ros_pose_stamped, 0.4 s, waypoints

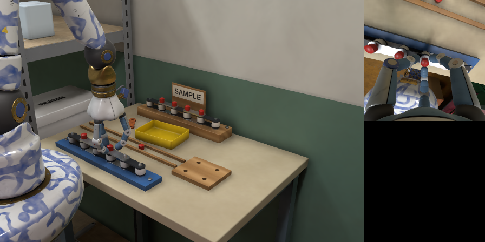R 338 13 61, 5 3 -100, -25 -97 -4, 24, tips 0 -20 146, 18 10 146, -17 10 146. Base. Camera -257 -718 536, 71 58 -40, 63 -77 0
pose: {position: {x: 0.3382, y: 0.0126, z: 0.0611}, orientation: {x: -0.992, y: 0.126, z: -0.023, w: 0.018}}
gripper: {position: 0.0240}
thumb: {thumb_x: 0.0000, thumb_y: -0.0197, thumb_z: 0.1461}
index: {index_x: 0.0175, index_y: 0.0103, index_z: 0.1461}
middle: {middle_x: -0.0174, middle_y: 0.0099, middle_z: 0.1458}
base: {forward: 0.0000, left: 0.0000, turn_left: 0.000}

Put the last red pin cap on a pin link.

pose: {position: {x: 0.3383, y: 0.0128, z: 0.0796}, orientation: {x: -0.992, y: 0.126, z: -0.023, w: 0.018}}
gripper: {position: 0.0265}
thumb: {thumb_x: 0.0000, thumb_y: -0.0205, thumb_z: 0.1461}
index: {index_x: 0.0186, index_y: 0.0109, index_z: 0.1462}
middle: {middle_x: -0.0188, middle_y: 0.0102, middle_z: 0.1468}
